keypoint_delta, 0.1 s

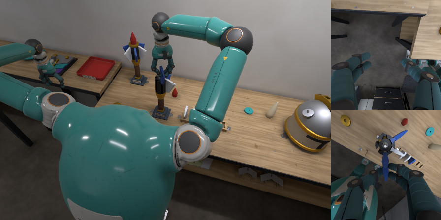R -11 594 720, 2 100 -2, 95 -1 32, 9, tips 0 -13 145, 12 13 147, -12 12 147. L -607 751 816, 0 100 1, 96 0 -28, 68, tips 0 43 146, 12 -42 147, -12 -42 147. Base. Camera 948, 0 77 64, 100 0 0

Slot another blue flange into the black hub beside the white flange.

R500507500504500501496500499t500501499i500498499m500498499 L500500500495500501504500499t500500500i500500500m500500500 B500500500
